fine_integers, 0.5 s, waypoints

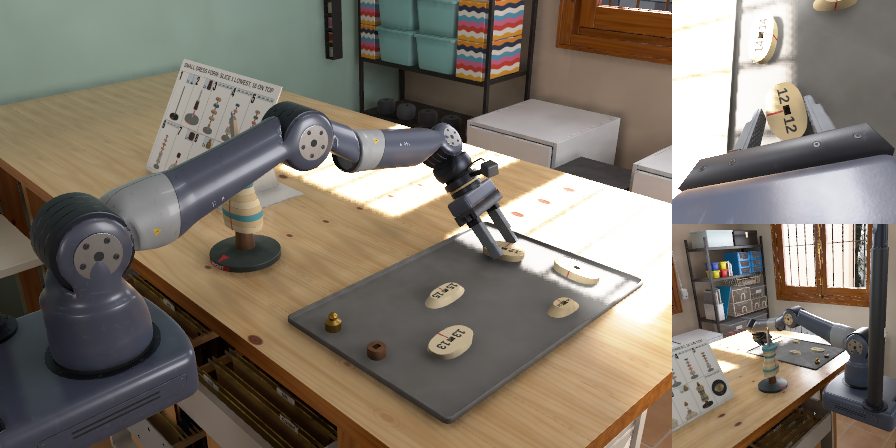R 776 -175 30, 14 -63 -77, -97 -23 1, 57. Base. Camera -228 -888 647, 58 69 -43, 76 -65 -3
77575,-17462,2991,20468,-16120,7402,5737,0,0,0

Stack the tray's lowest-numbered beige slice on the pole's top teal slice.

76850,-15751,10226,23067,-14803,6827,5528,11,-8,-5
